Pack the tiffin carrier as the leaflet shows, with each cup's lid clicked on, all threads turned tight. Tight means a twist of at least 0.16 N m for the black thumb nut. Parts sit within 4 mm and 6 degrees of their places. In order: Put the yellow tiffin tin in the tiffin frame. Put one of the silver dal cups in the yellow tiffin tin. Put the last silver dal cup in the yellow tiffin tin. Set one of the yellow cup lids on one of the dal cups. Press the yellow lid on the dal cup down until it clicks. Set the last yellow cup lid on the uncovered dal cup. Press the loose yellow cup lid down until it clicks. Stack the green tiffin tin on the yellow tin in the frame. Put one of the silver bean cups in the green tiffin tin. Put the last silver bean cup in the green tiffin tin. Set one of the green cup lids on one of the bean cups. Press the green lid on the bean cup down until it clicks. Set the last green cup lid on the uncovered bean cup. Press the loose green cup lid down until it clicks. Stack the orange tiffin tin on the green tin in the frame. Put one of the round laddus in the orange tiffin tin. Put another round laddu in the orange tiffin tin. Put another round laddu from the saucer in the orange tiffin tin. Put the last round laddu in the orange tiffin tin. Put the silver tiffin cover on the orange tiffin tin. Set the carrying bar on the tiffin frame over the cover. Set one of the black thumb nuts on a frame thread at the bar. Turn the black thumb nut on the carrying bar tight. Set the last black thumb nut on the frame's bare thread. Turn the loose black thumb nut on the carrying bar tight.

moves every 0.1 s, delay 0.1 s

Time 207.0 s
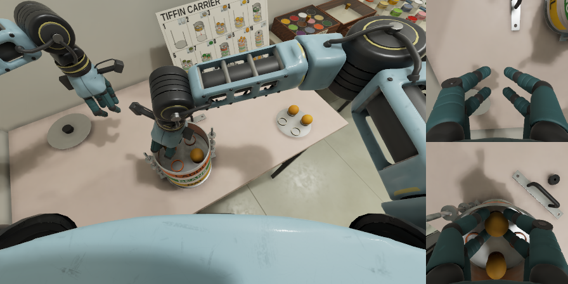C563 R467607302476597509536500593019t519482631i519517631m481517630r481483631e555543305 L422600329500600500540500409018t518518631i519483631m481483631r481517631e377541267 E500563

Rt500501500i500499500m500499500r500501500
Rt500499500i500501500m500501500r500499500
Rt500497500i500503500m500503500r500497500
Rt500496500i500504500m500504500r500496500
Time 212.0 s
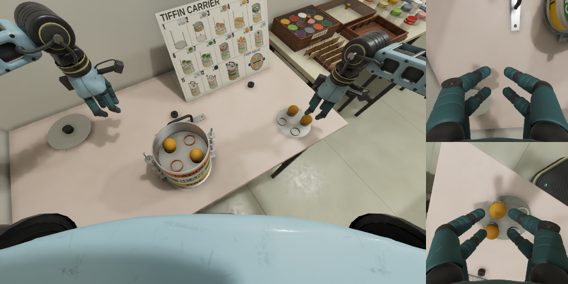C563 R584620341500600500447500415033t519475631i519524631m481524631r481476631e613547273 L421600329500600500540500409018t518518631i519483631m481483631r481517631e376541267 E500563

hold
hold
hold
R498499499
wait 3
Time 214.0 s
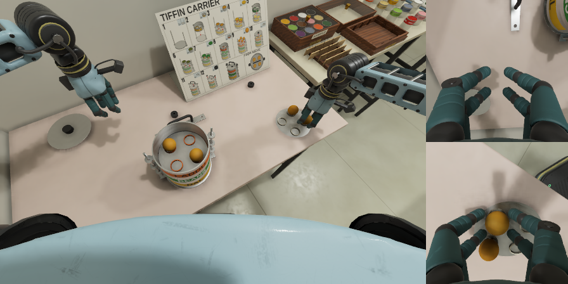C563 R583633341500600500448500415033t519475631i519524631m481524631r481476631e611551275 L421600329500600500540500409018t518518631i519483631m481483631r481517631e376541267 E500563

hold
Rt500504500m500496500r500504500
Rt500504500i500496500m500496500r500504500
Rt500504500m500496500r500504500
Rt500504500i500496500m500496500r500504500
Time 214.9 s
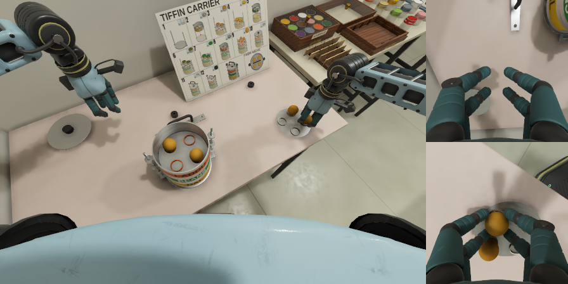C563 R583633341500600500447500415022t519480631i519519631m481518631r481483631e611551275 L421600329500600500540500409018t518518631i519483631m481483631r481517631e376541267 E500563

hold
Rr500504499
Ri500496499m500496499r500504499
hold
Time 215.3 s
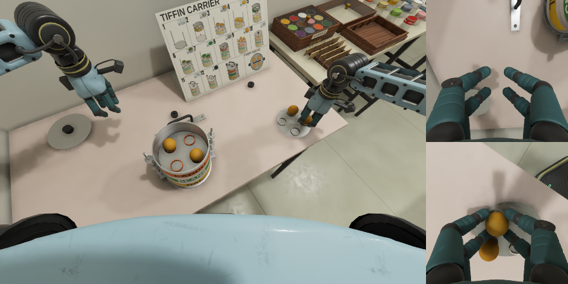C563 R583633341500600500447500415020t519482630i519518630m481517631r481483631e611551275 L421600329500600500540500409018t518518631i519483631m481483631r481517631e376541267 E500563

hold
R500491499
R499482498
R492475496501498500500
R482471493501495500500
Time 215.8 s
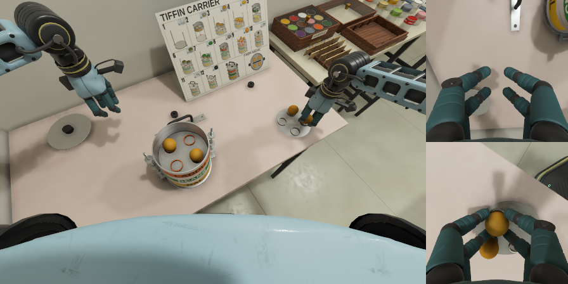C563 R583630341500600500447500415020t519482631i519518630m481517631r481483631e612550274 L421600329500600500540500409018t518518631i519483631m481483631r481517631e376541267 E500563

R468469489501489499500
R456466485502485499500e499488503
R447465482502480498500e495486509
R442464480503476498500
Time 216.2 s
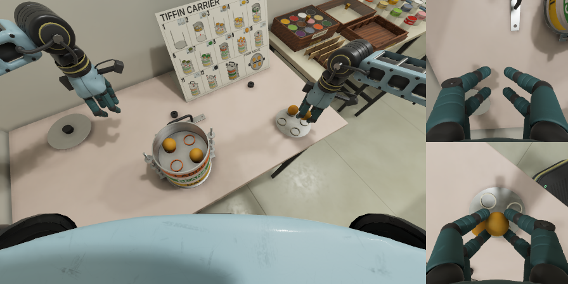C563 R574621339500600502456502410020t519482631i519518630m481517631r481483631e613548274 L421600329500600500540500409018t518518631i519483631m481483631r481517631e376541267 E500563

R440464479503473498500
R438465479503471497500
R438466478503469497500
R438466478503467496500
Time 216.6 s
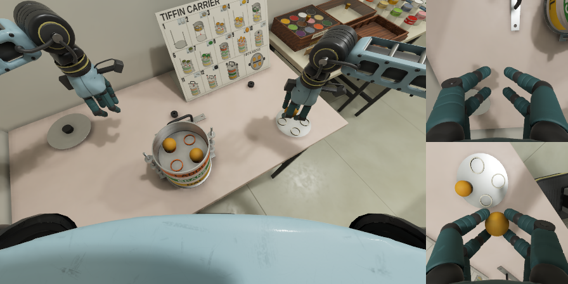C563 R555610333502600506483506402020t519482631i519518630m481517631r481483631e610543278 L421600329500600499540500409018t518518631i519483631m481483631r481517631e376541267 E500563

R438466478503466496500
R438465479503465495500
R438466479503465495500e461479530
R439466478502465494500
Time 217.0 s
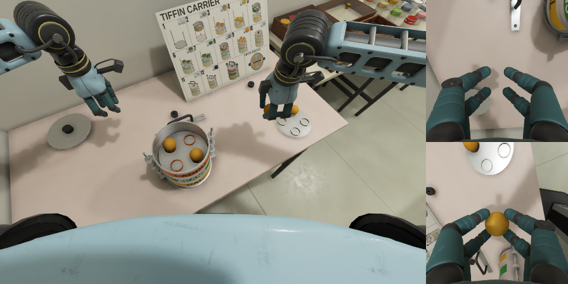C563 R533597325505599512525510404020t519482631i519518630m481517631r481483631e598537289 L421600329500600500540500409018t518518631i519483631m481483631r481517631e376541267 E500563

R439466478502466494500
R439466478502467493500
R438467478502468493500
R438469478502469493500
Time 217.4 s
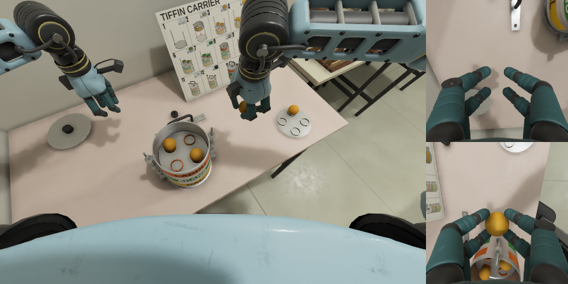C563 R513586319507598517560509421020t519482630i519518630m481517631r481483631e582530298 L422600329500600500540500409018t518518631i519483631m481483631r481517631e377541267 E500563

R437474477502470494500
R437481477502473494500
R443494480502477495500
R451508483501481496500
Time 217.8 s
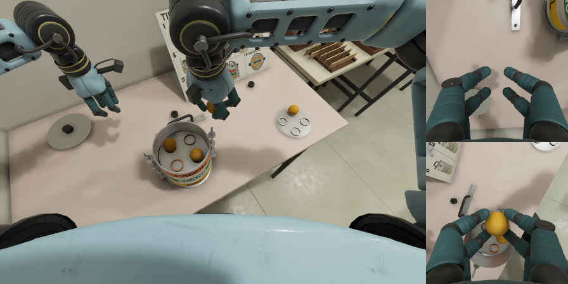C563 R492578312509597521583504445020t519482631i519518630m481517631r481483631e561525301 L422600329500600500540500409018t518518631i519483631m481483631r481517631e377541267 E500563

R464525487501484497500
R477537491501487497500
R488539495501491498500
R495534497500494499500
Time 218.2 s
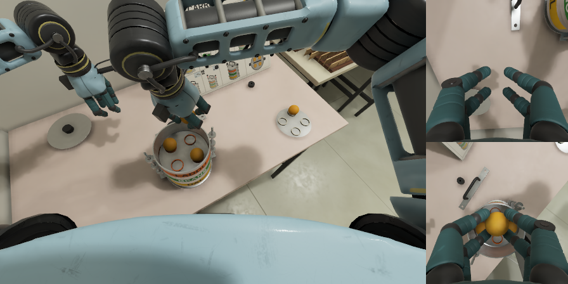C563 R481584308510597524591501459020t519482631i519518630m481517631r481483631e552527302 L422600329500600500540500409018t518518631i519483631m481483631r481517631e377541267 E500563

R499522498500497500500
hold
hold
hold
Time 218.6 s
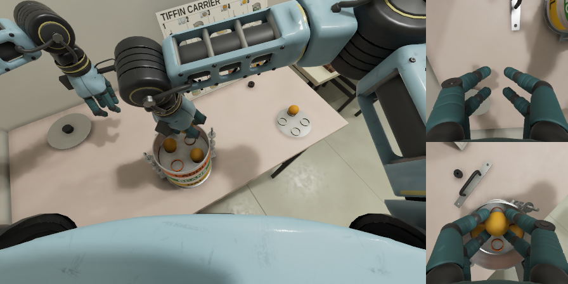C563 R479593308510597524593499464020t519482630i519518630m481517631r481483631e549530303 L422600329500600500540500409018t518518631i519483631m481483631r481517631e377541267 E500563

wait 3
R502499499
R503499499
hold
hold
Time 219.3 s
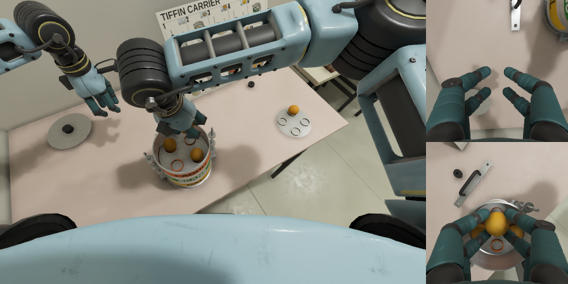C563 R480593308509597524593500464020t519482631i519518630m481517631r481483631e550530303 L422600329500600500540500409018t518518631i519483631m481483631r481517631e377541267 E500563

hold
hold
R500506499
R500513500
R500522500
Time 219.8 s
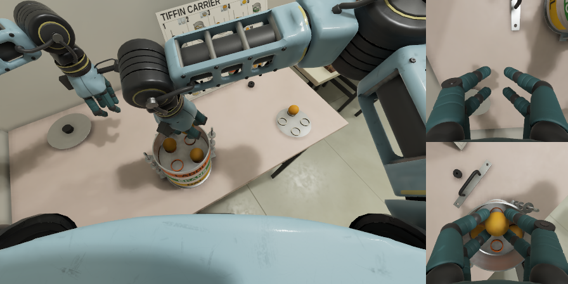C563 R479595308510597524593500464020t519482631i519518630m481517631r481483631e550531303 L422600329500600500540500409018t518518631i519483631m481483631r481517631e377541267 E500563

R500527500
R501527499
R501525499
R501520498
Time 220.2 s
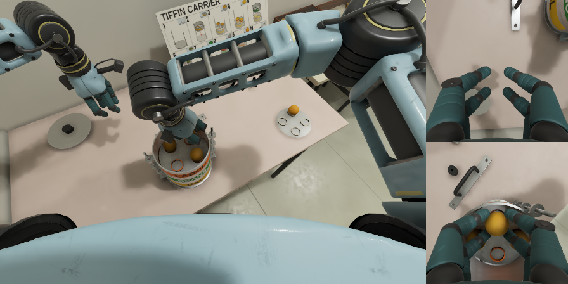C563 R479603308510597524593500464020t519482631i519518630m481517631r481483631e549535304 L422600329500600500540500409018t518518631i519483631m481483631r481517631e377541267 E500563

R501515498
R501509499
Ri500497499m500497499r500503499
Rt500501500i500499500m500499500r500501500
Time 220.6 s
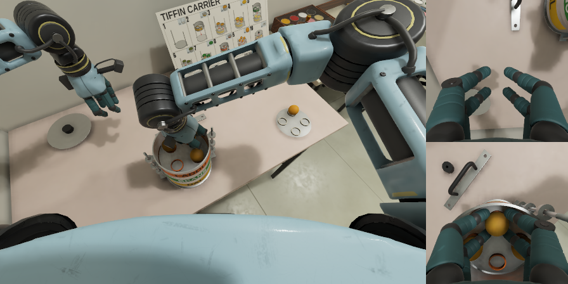C563 R479607308510597524593500464020t519482630i519518630m481517631r481483631e548537304 L422600329500600500540500409018t518518631i519483631m481483631r481517631e377541267 E500563

Rt500499500i500501500m500501500r500499500
Rt500497500i500503500m500503500r500497500
hold
hold
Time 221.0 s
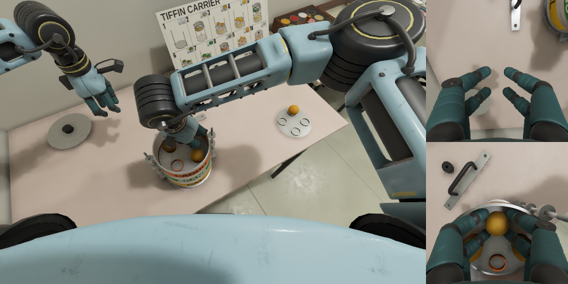C563 R479608308510597524593500464025t519480631i519521631m481519631r481481631e548537304 L422600329500600500540500409018t518518631i519483631m481483631r481517631e377541267 E500563

Ri500500499
Ri500499500
Rm500501500
Rr500498500
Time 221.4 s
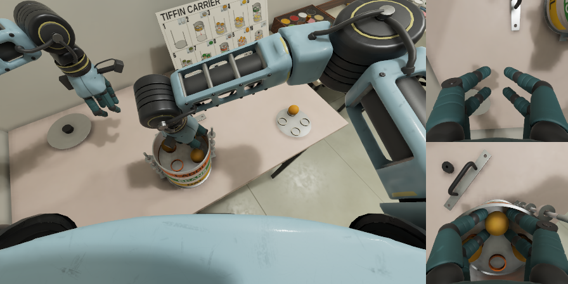C563 R479607308509597524593500464025t519479631i519520630m481519631r481481631e548537304 L422600329500600500540500409018t518518631i519483631m481483631r481517631e377541267 E500563

hold
Rm500501500
hold
R501495499
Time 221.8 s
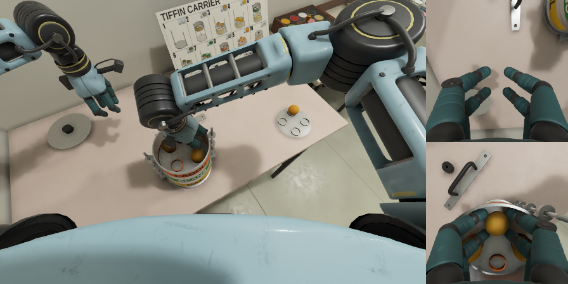C563 R479607308509597524593500464025t519479631i519520630m481520631r481480630e548537304 L422600329500600500540500409018t518518631i519483631m481483631r481517631e377541267 E500563

R501487499m500501500
R501473499500501501500t500498500i500503500m500503500r500496500
R502459499500502501500t500497500m500504500
R505447501500505502500i500504500
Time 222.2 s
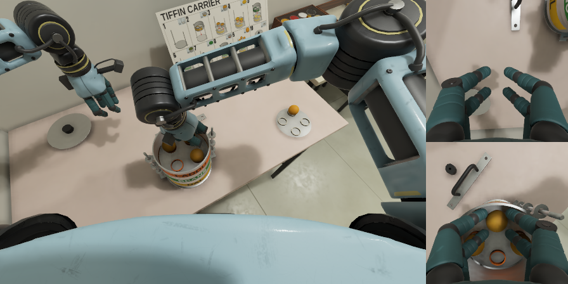C563 R479600308509597524593501463028t519478631i519522631m481522631r481477631e549534303 L422600329500600500540499409018t518518631i519483631m481483631r481517631e377541267 E500563

R511440503499508502500
R520443507499511503500
R530451512498513504500t500499500
R541466518498515504500
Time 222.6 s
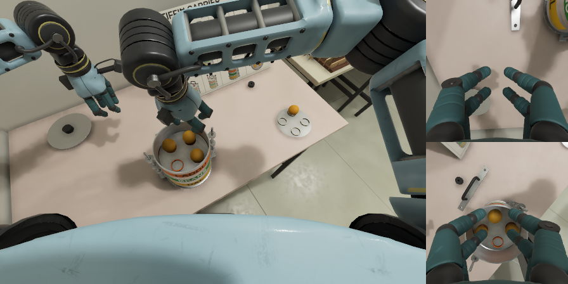C563 R484582310508597522589503454032t519476631i519524631m481524631r481476631e557527302 L422600329500600500540499409018t518518631i519483631m481483631r481517631e377541267 E500563

R552482523498517504500r500499501
R558498526497519505500
R562511528497521505500
R562520528497522505500e555513486
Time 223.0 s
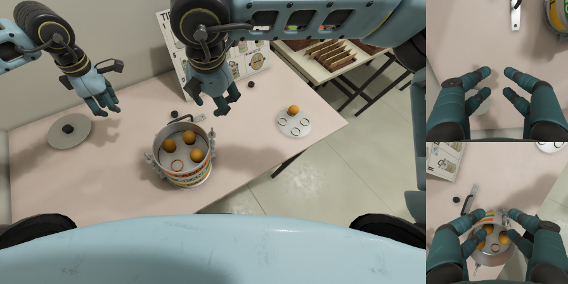C563 R501579318506598518577507437033t519475631i519524631m481524631r481475631e574528300 L422600329500600500540499409018t518518631i519483631m481483631r481517631e377541267 E500563

R561525527497523505500e550516484
R559526526497523504500
R558527525497523504500
R558527526497523504500
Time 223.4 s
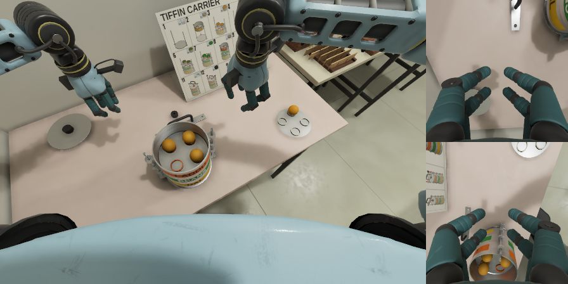C563 R518587326505599513561508421033t519475631i519524631m481524631r481475631e587532296 L421600329500600500540500409018t518518631i519483631m481483631r481517631e376541267 E500563

R558527526496523504500
R559528526496523503500
R560528527496523503500
R561529527497523503500
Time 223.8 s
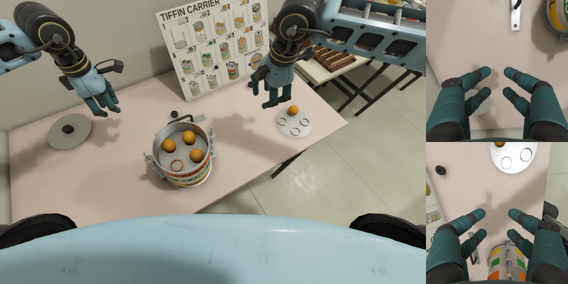C563 R539597336502600507535505406033t519475631i519524631m481524631r481475631e600539288 L421600329500600500540500409018t518518631i519483631m481483631r481517631e376541267 E500563

R561529527497522502500
R561530527497520502500
R560531527497518501500
R556530525498516501500e503508498
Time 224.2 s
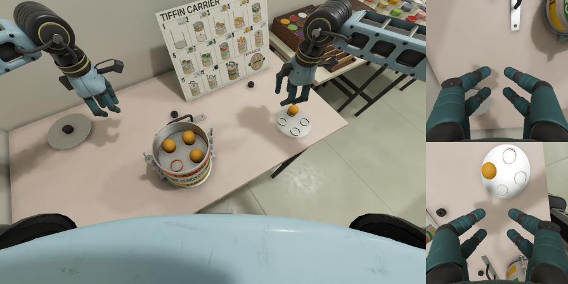C563 R559607345500600502512502401033t519475631i519524631m481524631r481475631e605544284 L421600329500600500540500409018t518518631i519483631m481483631r481517631e376541267 E500563

R549529522499513501500e500509500
R536526516499509500500e497508503
R522525510500505500500
R510520504
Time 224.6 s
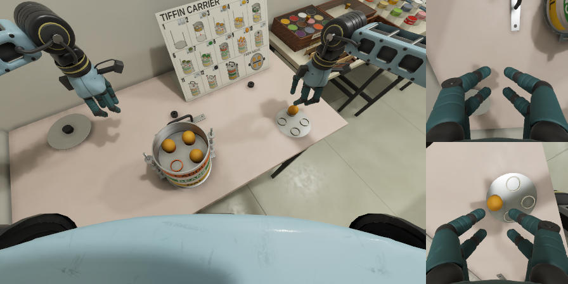C563 R572616352499600500499500400033t519475631i519524631m481524631r481475631e605547284 L421600329500600500540500409018t518518631i519483631m481483631r481517631e376541267 E500563

hold
R501505500
hold
hold
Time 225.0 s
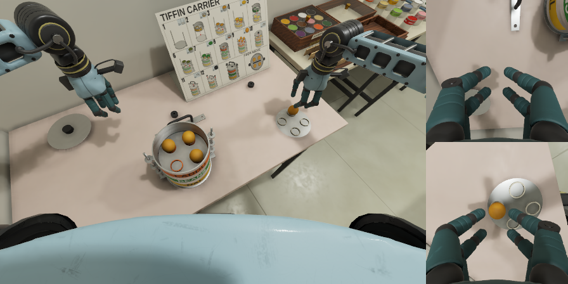C563 R573620352500600500499500400033t519475631i519524631m481524631r481475631e605548284 L421600329500600500540500409018t518518631i519483631m481483631r481517631e376541267 E500563

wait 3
R499499499
hold
R499499499
hold
hold
R499505498
R499512498
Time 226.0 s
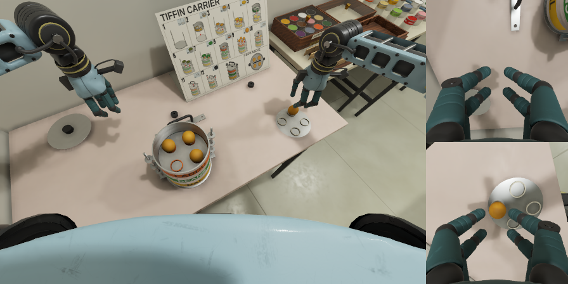C563 R573620352500600500499500400033t519475631i519524631m481524631r481475631e604548284 L421600329500600500540500409018t518518631i519483631m481483631r481517631e376541267 E500563

R499520498
R499525498
R499526499
R500524498
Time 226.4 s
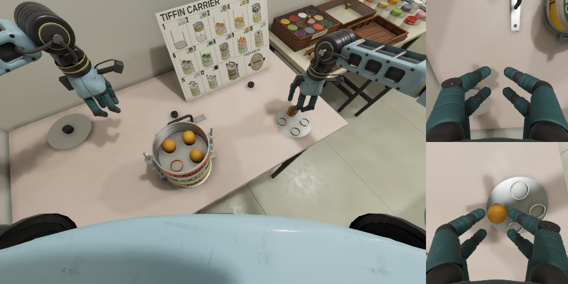C563 R573627352500600500499500400033t519475631i519524631m481524631r481475631e603551285 L421600329500600500540500409018t518518631i519483631m481483631r481517631e376541267 E500563

R500519499
R500514498
R500508499
R500504499
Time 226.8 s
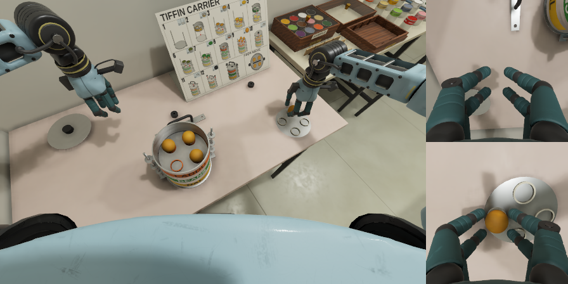C563 R572633352500600500499500400033t519475631i519524631m481524631r481475631e602553285 L421600329500600500540500409018t518518631i519483631m481483631r481517631e376541267 E500563

hold
Rt500504501i500496501m500496501r500506500
hold
Rt500505500i500496500m500496500r500506499
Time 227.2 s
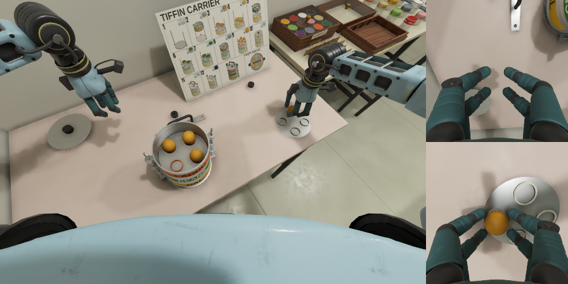C563 R572633352500600500499500400028t519478631i519522631m481522631r481479631e602553285 L421600329500600500540500409018t518518631i519483631m481483631r481517631e376541267 E500563

Rt500506500i500495500m500495500r500506500
Rt500506500i500495500m500494500r500506500
Rt500505500i500495500
Rt500502499i500498499m500498499r500502499
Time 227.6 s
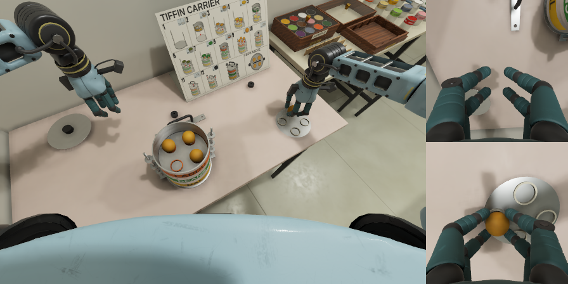C563 R572633352500600500499500400020t519483632i519519632m481518632r481483632e602553285 L421600329500600500540500409018t518518631i519483631m481483631r481517631e376541267 E500563

Rt500504498i500494498m500495498r500506498
hold
Rr500505498
Rm500495498
hold
